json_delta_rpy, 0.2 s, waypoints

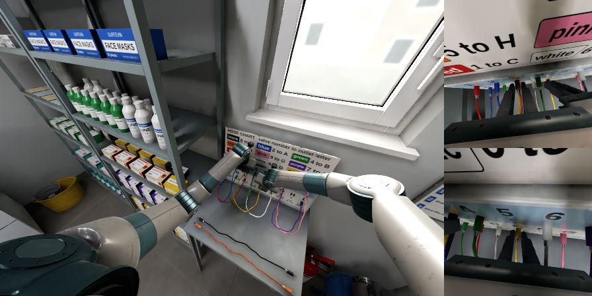R 759 17 915, 44 14 -89, -12 -97 -21, 18. L 773 134 1004, 42 -6 -90, -13 -99 0, 18. Base. Camera 139 33 1672, 73 29 -62, 37 -93 0

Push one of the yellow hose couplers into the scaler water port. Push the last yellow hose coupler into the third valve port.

{"right": {"position": {"x": -0.2, "y": 0.2, "z": 0.4}, "grip": 0.21}, "left": {"position": {"x": -0.5, "y": 0.2, "z": 0.3}, "rotation": {"roll": 0.0, "pitch": 0.1, "yaw": 0.0}, "grip": 0.21}}
